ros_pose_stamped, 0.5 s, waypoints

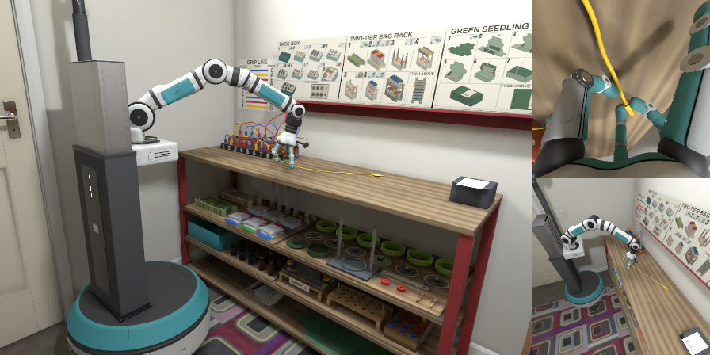R 599 -304 810, -17 18 -97, -67 70 24, 23, tips 0 -18 133, 113 -37 129, 13 16 134, -12 15 133, -112 -36 130. Base. Camera -622 -1312 1173, 71 65 -27, 68 -74 2
pose: {position: {x: 0.5990, y: -0.3041, z: 0.8103}, orientation: {x: 0.367, y: -0.922, z: -0.113, w: 0.045}}
gripper: {position: 0.0227}
thumb: {thumb_x: 0.0000, thumb_y: -0.0182, thumb_z: 0.1327}
index: {index_x: 0.1126, index_y: -0.0368, index_z: 0.1289}
middle: {middle_x: 0.0126, middle_y: 0.0161, middle_z: 0.1341}
ring: {ring_x: -0.0118, ring_y: 0.0153, ring_z: 0.1334}
little: {little_x: -0.1116, little_y: -0.0360, little_z: 0.1305}
base: {forward: 0.0000, left: 0.0000, turn_left: 0.000}

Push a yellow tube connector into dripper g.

pose: {position: {x: 0.5617, y: -0.2860, z: 0.8380}, orientation: {x: 0.366, y: -0.920, z: -0.134, w: 0.053}}
gripper: {position: 0.0078}
thumb: {thumb_x: 0.0000, thumb_y: -0.0182, thumb_z: 0.1317}
index: {index_x: 0.1129, index_y: -0.0364, index_z: 0.1287}
middle: {middle_x: -0.0014, middle_y: 0.0110, middle_z: 0.1248}
ring: {ring_x: 0.0011, ring_y: 0.0141, ring_z: 0.1271}
little: {little_x: -0.1128, little_y: -0.0362, little_z: 0.1289}
